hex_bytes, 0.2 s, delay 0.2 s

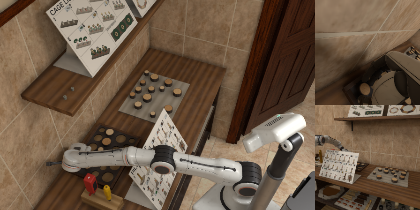R -414 1480 923, -9 100 2, -5 -3 100, 37, tips 21 38 176, 34 96 178, 9 96 178, -14 60 80, -31 60 73. Base. Camera 1523, 1 74 67, 100 -1 0

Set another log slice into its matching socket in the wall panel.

71091873480580677C8558008008008008008008008008008007FF8257FC7FA804800800800
